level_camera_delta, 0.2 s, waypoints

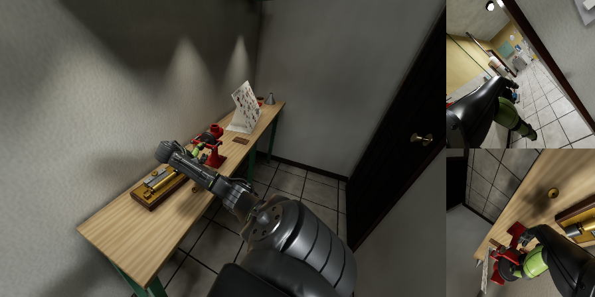R -86 452 652, 49 0 87, 0 100 0, 49, tips 16 15 124, 24 79 125, 6 79 125, -10 40 66, -21 39 60. L -608 269 -123, -40 89 22, 77 46 -44, 72, tips 15 13 123, 15 -106 124, 6 -43 74, -10 -40 66, -22 -39 59. Base. Head -60 34. Camera 612, 0 56 83, 100 0 0

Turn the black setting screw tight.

R496472502500500500501t499499500i500500500m499500500r500500499l500500500 L500500500500500500501i500499500m500500499l500500500 B500500500 E500500
